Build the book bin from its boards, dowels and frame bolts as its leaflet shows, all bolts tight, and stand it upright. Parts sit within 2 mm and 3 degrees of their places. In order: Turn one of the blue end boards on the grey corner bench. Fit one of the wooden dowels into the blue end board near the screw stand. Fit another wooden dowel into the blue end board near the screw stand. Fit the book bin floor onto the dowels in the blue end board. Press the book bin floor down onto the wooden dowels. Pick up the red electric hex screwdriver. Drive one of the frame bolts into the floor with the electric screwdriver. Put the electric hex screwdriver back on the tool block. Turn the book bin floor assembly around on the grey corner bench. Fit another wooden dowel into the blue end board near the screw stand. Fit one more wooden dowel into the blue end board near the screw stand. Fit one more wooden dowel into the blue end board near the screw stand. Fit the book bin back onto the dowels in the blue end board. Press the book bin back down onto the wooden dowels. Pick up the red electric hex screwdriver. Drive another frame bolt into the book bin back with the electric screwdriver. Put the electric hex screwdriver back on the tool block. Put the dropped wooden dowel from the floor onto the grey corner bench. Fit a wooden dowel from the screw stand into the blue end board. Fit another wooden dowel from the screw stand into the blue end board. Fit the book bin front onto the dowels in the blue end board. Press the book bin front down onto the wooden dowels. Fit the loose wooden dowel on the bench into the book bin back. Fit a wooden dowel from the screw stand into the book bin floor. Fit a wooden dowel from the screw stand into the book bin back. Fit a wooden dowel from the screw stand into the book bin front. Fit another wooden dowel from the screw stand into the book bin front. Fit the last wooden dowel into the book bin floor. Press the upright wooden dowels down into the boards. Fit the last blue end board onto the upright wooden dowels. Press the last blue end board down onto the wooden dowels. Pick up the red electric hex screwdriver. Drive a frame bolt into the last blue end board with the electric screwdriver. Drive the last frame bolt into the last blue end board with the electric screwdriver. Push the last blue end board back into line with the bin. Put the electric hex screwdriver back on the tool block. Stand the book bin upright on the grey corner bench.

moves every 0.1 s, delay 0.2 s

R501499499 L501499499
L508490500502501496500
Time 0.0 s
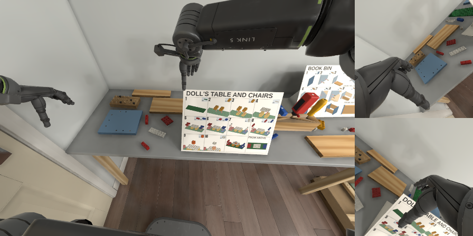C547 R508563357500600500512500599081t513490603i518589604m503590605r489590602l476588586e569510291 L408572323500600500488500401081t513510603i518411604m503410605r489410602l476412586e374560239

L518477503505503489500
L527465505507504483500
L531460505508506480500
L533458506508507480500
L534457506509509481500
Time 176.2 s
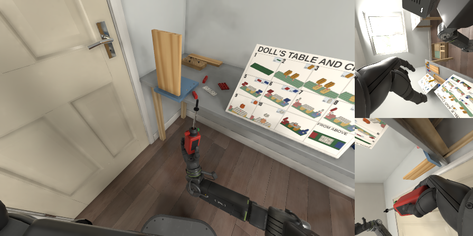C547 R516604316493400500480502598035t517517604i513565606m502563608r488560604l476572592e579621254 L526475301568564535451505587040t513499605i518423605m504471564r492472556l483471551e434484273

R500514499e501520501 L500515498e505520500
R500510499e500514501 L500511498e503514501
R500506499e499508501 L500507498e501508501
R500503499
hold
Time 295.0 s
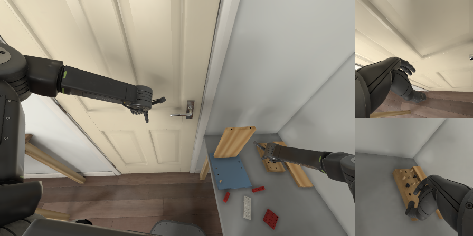C547 R631676337500600501587500550010t514524591i514556592m505537562r492534556l482533550e612576274 L461611356500600500556500417058t513496605i518426605m503425605r489425602l476424591e414530305

Re492513502
R505499499500501499500
hold
hold
hold
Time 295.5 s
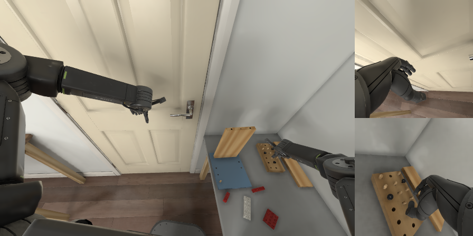C547 R646677340500600500589500545010t514524591i514556592m505537562r492534556l482533550e608582275 L461611356500600500556500417058t513496605i518426605m503425605r489425602l476424591e414530305

hold
hold
R498499498
hold
R498498498
hold
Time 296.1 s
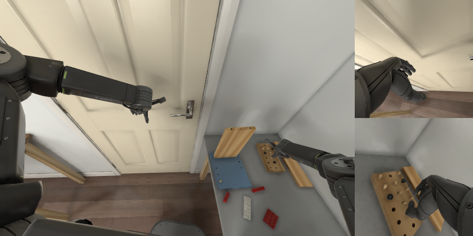C547 R646677340500600500589500545010t514524591i514556592m505537562r492534556l482533550e608583275 L461611356500600500556500417058t513496605i518426605m503425605r489425602l476424591e414530305

hold
hold
R498510498
R497521498
R497524499
R498519499
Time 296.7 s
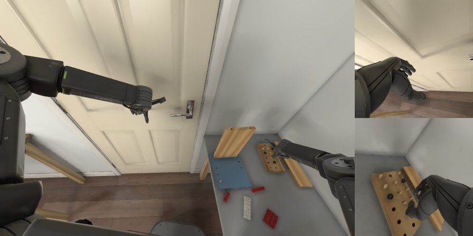C547 R646678340500600500589500545010t514524591i514556592m505537562r492534556l482533550e607583275 L461611356500600500556500417058t513496605i518426605m503425605r489425602l476424591e414530305

R498513499
R498509498
hold
hold
hold
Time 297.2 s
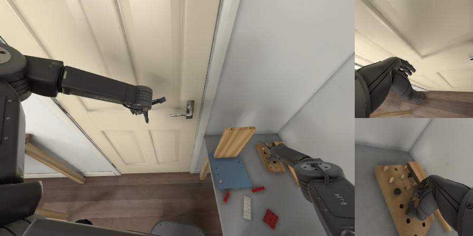C547 R645686340500600500589500545010t514524591i514556592m505537562r492534556l482533550e597594277 L461611356500600500556500417058t513496605i518426605m503425605r489425602l476424591e414530305

R499499498
hold
hold
hold
Rt500501500i500499500
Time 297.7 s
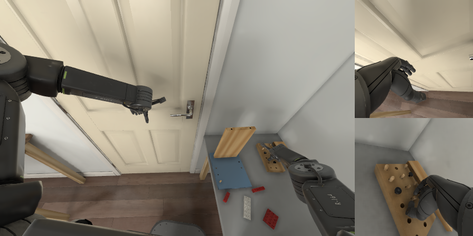C547 R646687340500600500589500545010t514524591i514555592m505537562r492534556l482533550e595596278 L461611356500600500556500417058t513496605i518426605m503425605r489425602l476424591e414530305

Rt500505500i501495500
hold
Ri500495500
Ri500495500
Ri500495500
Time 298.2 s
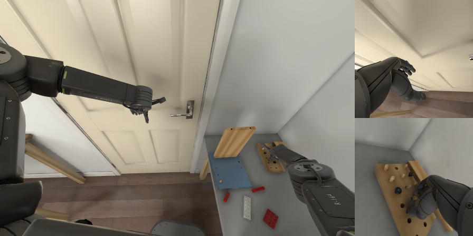C547 R645687340500600500589500545005t514527591i515552592m505537562r492534556l482533550e595596278 L461611356500600500556500417058t513496605i518426605m503425605r489425602l476424591e414530305

Rt500501500i500499500
Rt500503500i500501500
Rt500504500i500502500
Rt500504500
Rt500501499i500498499
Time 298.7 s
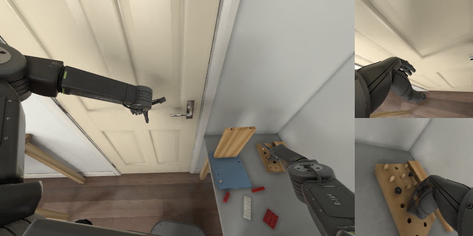C547 R645687340500600500589500545001t514529591i515548592m505537562r492534556l482533550e595596278 L461611356500600500556500417058t513496605i518426605m503425605r489425602l476424591e414530305

Rt501503497i501495498m500500499r500500498l501500499
Rt501506496i501492496m500500497l501500498
Rr500500497
Ri501493497m500500497l501500498
Rt501507497m500500497r500500498l501500498
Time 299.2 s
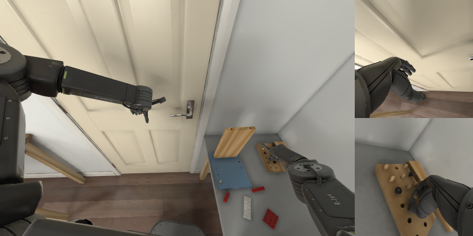C547 R645687340500600500589500545000t515531590i516548591m505537561r492534554l482533549e595596278 L461611356500600500556500417058t513496605i518426605m503425605r489425602l476424591e414530305

Rr500500498
Rm500500497r500500498l500500498
hold
Rm500500498r500500498l500500498
Rm500500498r500500498
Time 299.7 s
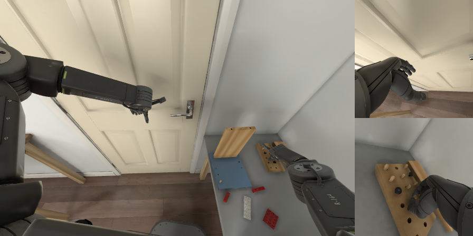C547 R645687340500600500589500545000t515531590i515547591m505537557r492534552l483533546e595596278 L461611356500600500556500417058t513496605i518426605m503425605r489425602l476424591e414530305

hold
R499497497
Rm500501499r499501498l500501499
hold
hold
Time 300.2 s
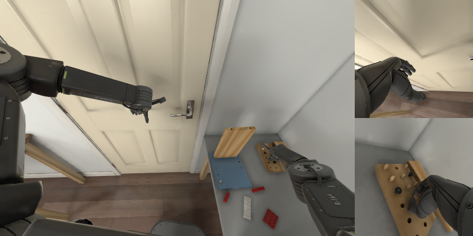C547 R646687340500600500589500545000t515531590i515547591m505537554r492533549l483533544e595596278 L461611356500600500556500417058t513496605i518426605m503425605r489425602l476424591e414530305

R498498498
Rt500506497r500501499l500501499
R498496499t500505498i501495497
R499493498t500504498
R499489498r500501500
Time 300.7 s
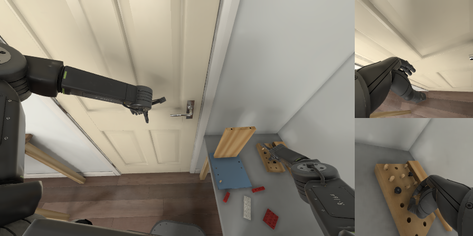C547 R645687340500600500589500545000t515531590i515547592m505538553r491534548l482534543e596595277 L461611356500600500556500417058t513496605i518426605m503425605r489425602l476424591e414530305

R499487498t501503498i501496498
R499486498
R499486498l500500501
R498482498
R498479498i500497498m500499501r500500501
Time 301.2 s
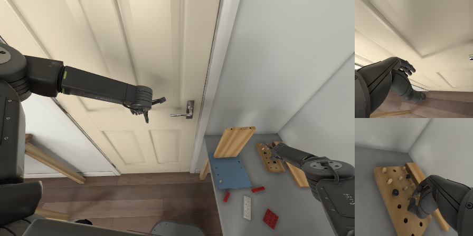C547 R646683340500600500589500545000t515531590i516547591m505538553r492536547l482535543e602589277 L461611356500600500556500417058t513496605i518426605m503425605r489425602l476424591e414530305

R498483498t500503499
R499490498
hold
hold
hold
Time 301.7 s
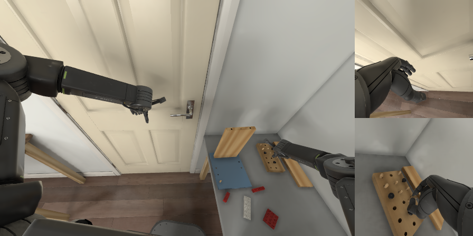C547 R645677340500600500589500545000t515531590i515547591m505537554r492536548l482535543e608582275 L461611356500600500556500417058t513496605i518426605m503425605r489425602l476424591e414530305

hold
hold
R499499499
hold
hold
R499499499
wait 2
R478498495500498500500
R457497491500495500500
R441495489500493500500
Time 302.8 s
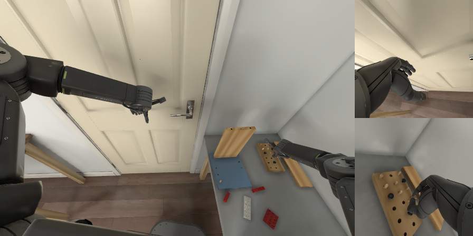C547 R645677340500600500589500545000t515531590i515547591m505537554r492536548l482535544e608582275 L461611356500600500556500417058t513496605i518426605m503425605r489425602l476424591e414530305

R437495489501493500500
R435495489500493500500
R436496489500493501500
R436496489500492501500
R436497489500492501500
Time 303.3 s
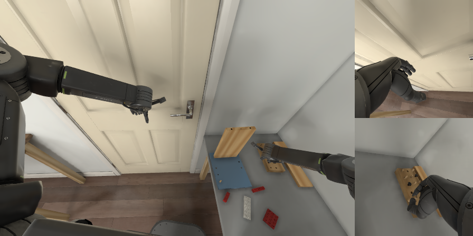C547 R626676336501600500586499552000t515531590i515547591m505537554r492536548l482535544e613577273 L461611356500600500556500417058t513496605i518426605m503425605r489425602l476424591e414530305

R436500489500492500500e489504512
R436503489500493500500e484507516
R437506489500493500500
R438509489499493501500
R438511489499493501500
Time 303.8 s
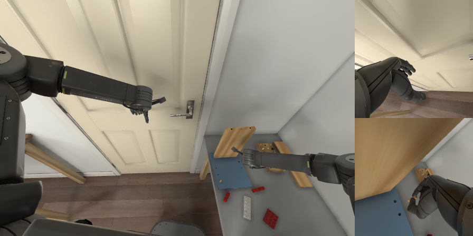C547 R596676331501600501579499562000t515531590i515547591m505537554r492536548l482535544e610577276 L461611356500600500556500417058t513496605i518426605m503425605r489425602l476424591e414530305

R438512489500493500500
R438512489500492500500
R441511489500493500500
R459507492500495501500
hold
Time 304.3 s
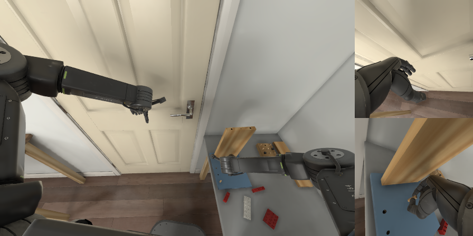C547 R572680327500600500572500569000t515531590i515547591m505537554r492536548l482535544e599585283 L461611356500600500556500417058t513496605i518426605m503425605r489425602l476424591e415530305

R494501498
hold
hold
hold
hold
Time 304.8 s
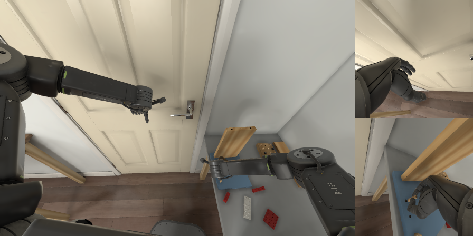C547 R559682325500600500568500573000t515531590i515547591m505537554r492536548l482535544e594588285 L461611356500600500556500417058t513496605i518426605m503425605r489425602l476424591e415530305

hold
R501500500
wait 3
R500502499501500497500
R499504499502500495500
R499505499502500495500
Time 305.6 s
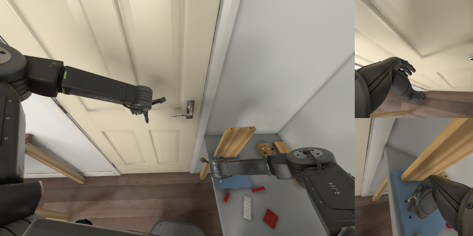C547 R559683325500600500568500573000t515531590i515547591m505537554r492536548l482535544e594588285 L461611356500600500556500417058t513496605i518426605m503425605r489425602l476424591e415530305

R499505500
R500504499
R500504499
R500503499
R500503499
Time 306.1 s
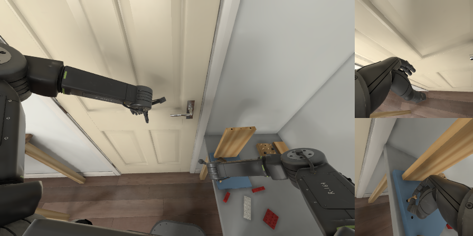C547 R559685325505600502568495573000t515531590i515547591m505537554r492536548l482535544e591590285 L461611356500600500556500417058t513496605i518426605m503425605r489425602l476424591e415530305

R500502499
R500502499
hold
hold
hold
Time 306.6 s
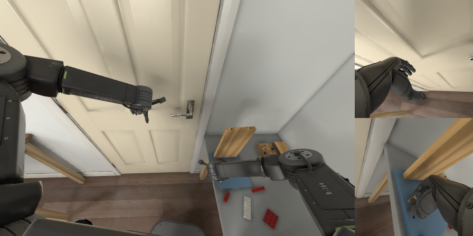C547 R559686325505600502568495573000t515531590i515547591m505537554r492536548l482535544e590591285 L461611356500600500556500417058t513496605i518426605m503425605r489425602l476424591e415530305

R500500499
R500501499
hold
R500502499
hold
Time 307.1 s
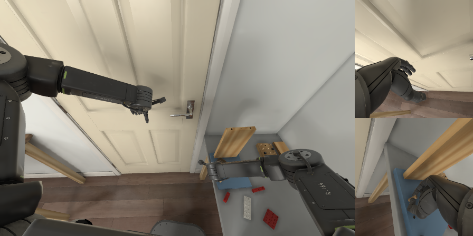C547 R559687325505600502568495573000t515531590i515547591m505537554r492536548l482535544e590591285 L461611356500600500556500417058t513496605i518426605m503425605r489425602l476424591e415530305

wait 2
Rt501505498i501495497m500500501r500500501l501500501
R500501498t502512494i503489493m500500502
R500504498t503520488i504482487m500500501
R500507498t504522485i505480485m500500499r500500499
R500509499m500501498l500500499
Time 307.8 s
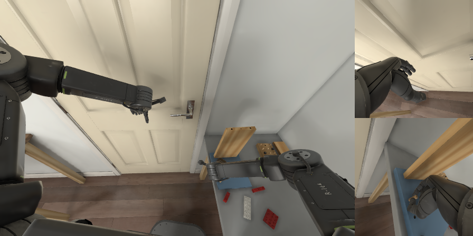C547 R559687325505600502568495573000t515531590i515547591m505537555r492536549l482535544e590592285 L461611356500600500556500417058t513496605i518426605m503425605r489425602l476424591e415530305

R500510499r500501498
R500511499
R500512499m500500499
hold
hold
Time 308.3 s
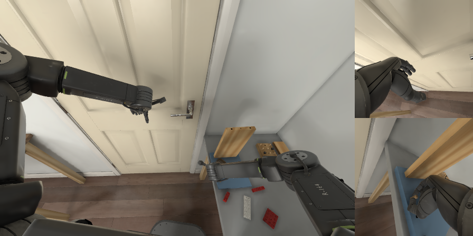C547 R559689326505600502568495573000t515531590i516548590m505538553r492536548l482535543e589593286 L461611356500600500556500417058t513496605i518426605m503425605r489425602l476424591e415530306

hold
R500504499
R500500499
R495500499
R490500499500501500500
R485500500e486501507
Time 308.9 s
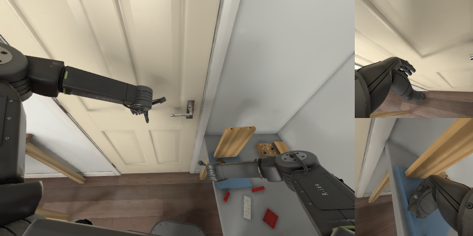C547 R559689326505600502568495573000t514532590i515548591m505538553r492536547l482535543e589593285 L461611356500600500556500417058t513496605i518426605m503425605r489425602l476424591e415530306

R482500500500502500500e483500509
R482500500e482500510
R483501500e483500509
R484501501500501500500
R485501501
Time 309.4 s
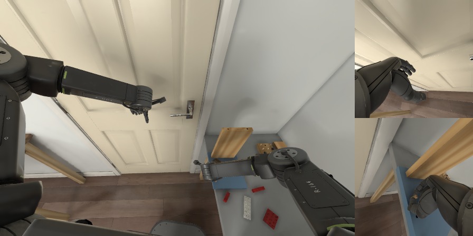C547 R554689326505600502570495571000t515532590i515548591m505538553r492536547l482535543e584593288 L461611356500600500556500417058t513496605i518426605m503425605r489425602l476424591e415530306

R488500500500501501500
hold
hold
R499501499500500500500
R499501499
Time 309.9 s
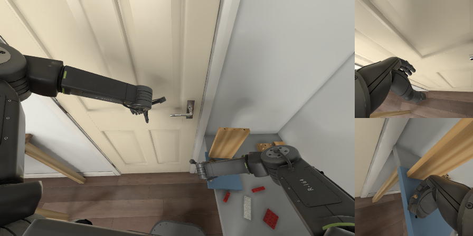C547 R548689326505600502571496570000t515532590i515548592m505538553r492536547l482535543e580593289 L461611356500600500556500417058t513496605i518426605m503425605r489425602l476424591e415530305

hold
R499500499t502517489i504483489
R499498499t500506497i501494497
R499493499t500499500i500501500e498492506
R498479499t500498500e501480511
R495464497t500497500i500502500e503468516
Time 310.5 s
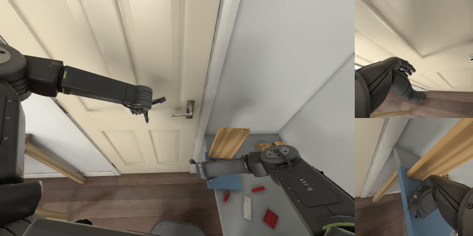C547 R548689326505600502571496570000t515532590i515548592m505538553r492536547l482535543e580593289 L461611356500600500556500417058t513496605i518426605m503425605r489425602l476424591e415530305

R487455492t500497500i500502500e496459522
R479452487t500493501i499506500m500499504r500498503l500500501e486455525
R475449486499499500500t500494500m500500505r500500503l500498505e478449526
R478447487498498499500m500500506r500498505e479446522
R487445491496497499500m500500505r500499503l500499502e490445515
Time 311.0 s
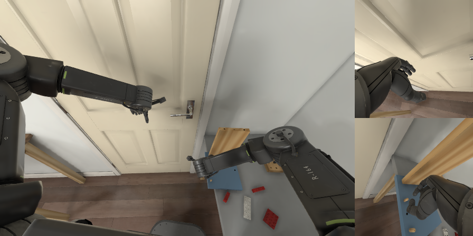C547 R543673324504600503571495571005t515527591i515553592m505537554r492535549l482535544e578580297 L461611356500600500556500417058t513496605i518426605m503425605r489425602l476424591e415530305

R497442495495495500500m500500504r500500502l500500501e498439509
R504440499495493501500m500499503r500500502l501500501e504432503
R509438501495492501500e505425497
R510437502495491501500l500500501e513430489
R511437502496491502500m500500501r500500501l500500501e519437482
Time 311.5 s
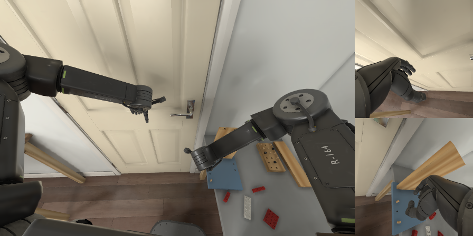C547 R539648321503600498565499576009t515524590i514555592m505537561r492535553l482533548e575555303 L461611356500600500556500417058t513496605i518426605m503425605r489425602l476424591e415530305

R511437502497490503500r500500501l500500501e528444475
R511437502498488503500e536453469
R511438502500487504500r500499501e539460464
R511438501502486504500
R511437501503485505500
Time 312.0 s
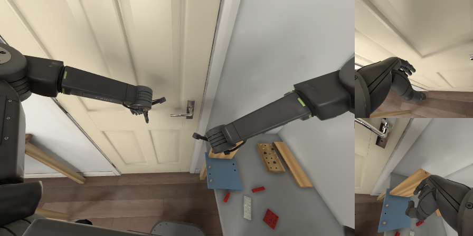C547 R544621322501600494553505585009t515524590i514555592m505536562r492534555l482533550e584528295 L461611356500600500556500417058t513496605i518426605m503425605r489425602l476424591e415530305

R510437501504484504500e545481452
R510438501506483504500e545492451
R511439501508483503500e546505452
R511439501510482503500
R511440501511481503500e537514454
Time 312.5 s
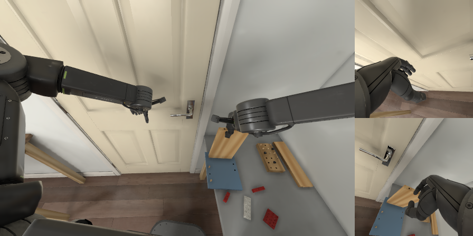C547 R548597324496600499534503594009t515524590i514555592m505536562r492534555l482533550e603516275 L461611356500600500556500417058t513496605i518426605m503425605r489425602l476424591e415530305

R510441501512481503500e532517458
R510443500512482502500
R510445500513483501500
R509447500514483500500
R509450500515484499500
